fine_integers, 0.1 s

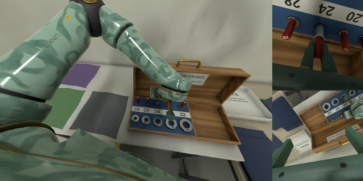R 295 -199 500, 12 1 -99, 0 100 1, 110. L 428 21 98, 41 12 -90, -27 96 1, 14. Base. Head 23 52. Camera 145 29 483, 57 24 -78, 39 -92 0
29524,-19920,49982,-5,30182,97,11000,42764,2101,9810,-3633,26733,963,1448,0,0,0,3982,9010

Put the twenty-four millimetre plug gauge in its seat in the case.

29517,-19899,49986,-5,30182,94,11000,42726,2128,9252,-3626,26729,958,39,-4,1,0,3969,9029
